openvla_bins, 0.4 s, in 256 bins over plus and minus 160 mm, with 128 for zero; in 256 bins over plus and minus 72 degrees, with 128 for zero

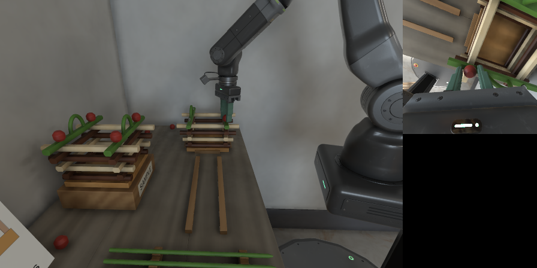R 94 -65 773, 1 92 40, -37 -37 85, 32. Base. Camera 397, -1 -92 -40

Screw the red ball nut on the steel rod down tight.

128 128 128 127 44 91 74 128 128 128
